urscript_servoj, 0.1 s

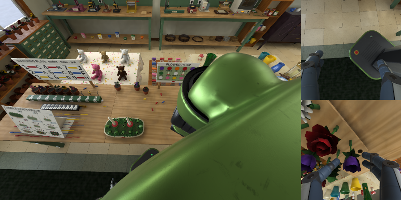R joints 74 10 88 -41 -85 -81, 162 -736 989, 6 -29 -96, 98 20 0, 53, tips 0 -35 145, 12 34 147, -12 35 147. L joints 68 -14 55 0 -87 -41, 160 231 706, 30 -34 -89, -78 -62 -3, 126, tips 0 75 145, 12 -74 147, -12 -74 147. Torso joints 816. Base. Head -42 57. Camera 108 -55 1810, 39 -36 -85, -67 -75 1
servoj([1.2972, 0.1778, 1.5314, -0.7079, -1.4907, -1.4050]) # right
rq_move(148) # right
set_thumb([0.000, -0.035, 0.145]) # right
set_index([0.012, 0.034, 0.147]) # right
set_middle([-0.012, 0.035, 0.147]) # right
servoj([1.1857, -0.2406, 0.9635, 0.0056, -1.5190, -0.7080]) # left
rq_move(0) # left
set_thumb([0.000, 0.075, 0.145]) # left
set_index([0.012, -0.074, 0.147]) # left
set_middle([-0.012, -0.074, 0.147]) # left
set_torso([0.816])
set_base([0.000, 0.000, 0.0000])
set_head([-0.7288, 0.9997])

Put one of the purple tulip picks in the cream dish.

rq_move(165) # right
set_thumb([0.000, -0.031, 0.145]) # right
set_index([0.012, 0.029, 0.147]) # right
set_middle([-0.012, 0.030, 0.147]) # right
set_base([0.000, 0.000, 0.0001])
